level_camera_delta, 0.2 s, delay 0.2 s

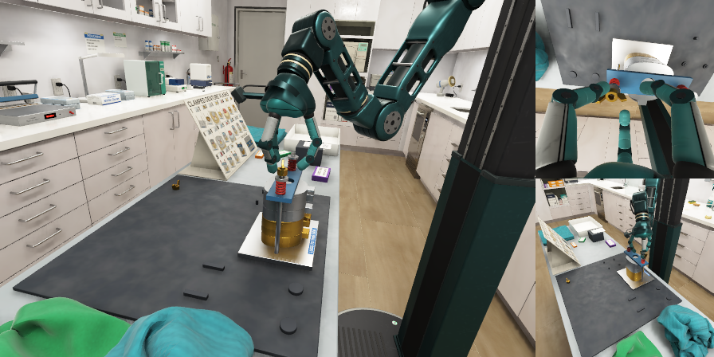R 40 183 545, 0 100 0, 61 0 80, 52, tips 0 -34 153, 30 17 152, -30 17 153. Base. Camera 1287, 2 38 93, 100 -5 0

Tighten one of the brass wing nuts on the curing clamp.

R522500526500500500501i500500499m500500499 B500500500
